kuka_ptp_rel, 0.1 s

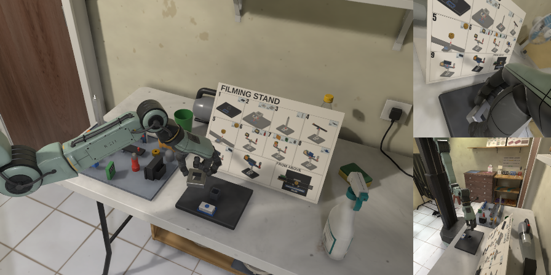R joints 35 19 89 -8 -72 13, 589 -365 112, 0 1 -100, 67 -75 -1, 41, tips 19 22 148, 30 73 149, 7 91 151, -13 51 67. Torso joints 673. Camera -86 -783 862, 68 39 -62, 51 -86 2

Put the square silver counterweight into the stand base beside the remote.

PTP_REL {A1 -0.22, A2 1.60, A3 -2.90, A4 -2.89, A5 0.29, A6 4.70}
GRIP(26.0)
